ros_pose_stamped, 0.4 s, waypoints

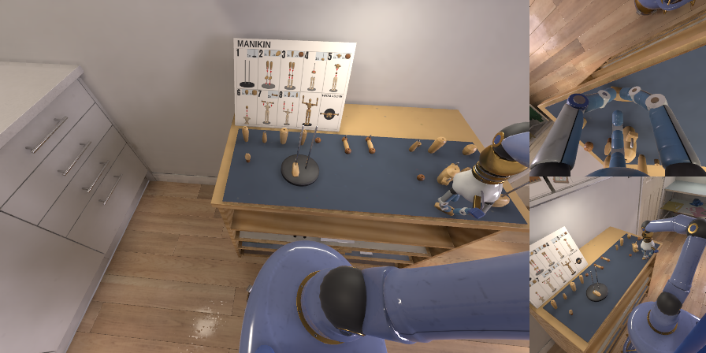R 323 -355 47, -5 -18 -98, 83 54 -14, 23, tips 0 -11 146, 11 6 147, -31 18 147. Base. Camera 12 157 583, 57 5 -82, 9 -100 0
pose: {position: {x: 0.3228, y: -0.3547, z: 0.0473}, orientation: {x: 0.473, y: 0.876, z: -0.093, w: 0.020}}
gripper: {position: 0.0235}
thumb: {thumb_x: 0.0000, thumb_y: -0.0113, thumb_z: 0.1464}
index: {index_x: 0.0105, index_y: 0.0059, index_z: 0.1468}
middle: {middle_x: -0.0312, middle_y: 0.0178, middle_z: 0.1468}
base: {forward: 0.0000, left: 0.0000, turn_left: 0.000}

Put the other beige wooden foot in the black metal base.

pose: {position: {x: 0.3223, y: -0.3518, z: 0.0262}, orientation: {x: 0.509, y: 0.855, z: -0.093, w: 0.017}}
thumb: {thumb_x: 0.0000, thumb_y: -0.0112, thumb_z: 0.1464}
index: {index_x: 0.0109, index_y: 0.0064, index_z: 0.1469}
middle: {middle_x: -0.0308, middle_y: 0.0174, middle_z: 0.1467}
base: {forward: 0.0000, left: -0.0001, turn_left: -0.001}
